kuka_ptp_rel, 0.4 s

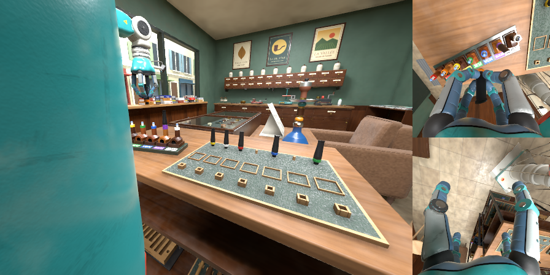R joints 89 83 -53 121 118 -105 -26, 341 -299 1128, 0 1 -100, 0 100 1, 126, tips 0 -73 123, 72 0 123, 0 72 123, -72 0 123. L joints 76 130 -81 91 -67 90 -48, 222 684 1072, 1 -1 -100, 89 -45 1, 14, tips 0 13 122, 13 0 123, 0 -15 122, -14 0 123. Torso joints 426. Base. Head 58 16. Camera 126 79 1065, 50 82 -28, 85 -53 0

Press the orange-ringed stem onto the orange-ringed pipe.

R: PTP_REL {A1 0.19, A2 -0.05, A3 0.06, A4 -0.18, A5 0.13, A6 -0.20, A7 0.00}
L: PTP_REL {A1 0.39, A2 1.62, A3 -6.36, A4 -14.75, A5 0.56, A6 0.61, A7 -16.09}
L: GRIP(0.0)
SET_torso({t1 -1.5})
